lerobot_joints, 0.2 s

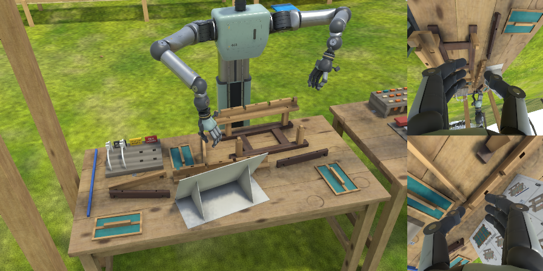R joints 97 48 -119 93 -58 6 88, 563 -285 181, 7 13 -99, 67 73 15, 37, tips 0 -28 145, 23 27 147, 0 27 147, -23 27 147. L joints 122 87 -114 127 -69 14 -45, 435 318 345, 22 -39 -89, 97 6 22, 33, tips 0 26 145, 23 -25 146, 0 -25 146, -23 -25 147. Torso joints 828. Base. Camera 1969 -505 1251, -80 11 -59, 17 98 -6
{"right_j1.pos": 97.2, "right_j2.pos": 48.0, "right_j3.pos": -118.7, "right_j4.pos": 93.2, "right_j5.pos": -57.9, "right_j6.pos": 6.0, "right_j7.pos": 87.6, "right_grip.pos": 29, "right_thumb_x.pos": 0.0, "right_thumb_y.pos": -27.9, "right_thumb_z.pos": 144.6, "right_index_x.pos": 23.0, "right_index_y.pos": 26.7, "right_index_z.pos": 146.9, "right_middle_x.pos": 0.0, "right_middle_y.pos": 26.7, "right_middle_z.pos": 146.9, "right_ring_x.pos": -23.0, "right_ring_y.pos": 26.7, "right_ring_z.pos": 146.9, "left_j1.pos": 121.9, "left_j2.pos": 87.3, "left_j3.pos": -114.4, "left_j4.pos": 127.3, "left_j5.pos": -69.1, "left_j6.pos": 14.3, "left_j7.pos": -45.1, "left_grip.pos": 26, "left_thumb_x.pos": 0.0, "left_thumb_y.pos": 26.3, "left_thumb_z.pos": 145.0, "left_index_x.pos": 23.0, "left_index_y.pos": -24.8, "left_index_z.pos": 146.5, "left_middle_x.pos": 0.0, "left_middle_y.pos": -24.7, "left_middle_z.pos": 146.3, "left_ring_x.pos": -23.0, "left_ring_y.pos": -24.7, "left_ring_z.pos": 146.6, "t1.pos": 828.1, "forward.pos": 0.0, "left.pos": 0.0, "turn_left.pos": 0.0}

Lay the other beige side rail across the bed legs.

{"right_j1.pos": 91.8, "right_j2.pos": 41.3, "right_j3.pos": -115.6, "right_j4.pos": 85.9, "right_j5.pos": -60.7, "right_j6.pos": 4.3, "right_j7.pos": 106.0, "right_grip.pos": 29, "right_thumb_x.pos": 0.0, "right_thumb_y.pos": -28.4, "right_thumb_z.pos": 144.7, "right_index_x.pos": 23.0, "right_index_y.pos": 26.7, "right_index_z.pos": 146.9, "right_middle_x.pos": 0.0, "right_middle_y.pos": 26.7, "right_middle_z.pos": 146.9, "right_ring_x.pos": -23.0, "right_ring_y.pos": 26.7, "right_ring_z.pos": 146.9, "left_j1.pos": 122.6, "left_j2.pos": 93.3, "left_j3.pos": -111.0, "left_j4.pos": 120.0, "left_j5.pos": -73.0, "left_j6.pos": 20.3, "left_j7.pos": -57.0, "left_grip.pos": 26, "left_thumb_x.pos": 0.0, "left_thumb_y.pos": 26.3, "left_thumb_z.pos": 145.2, "left_index_x.pos": 23.0, "left_index_y.pos": -24.9, "left_index_z.pos": 146.4, "left_middle_x.pos": 0.0, "left_middle_y.pos": -24.8, "left_middle_z.pos": 146.3, "left_ring_x.pos": -23.0, "left_ring_y.pos": -24.6, "left_ring_z.pos": 146.5, "t1.pos": 828.1, "forward.pos": 0.0, "left.pos": 0.0, "turn_left.pos": 0.0}
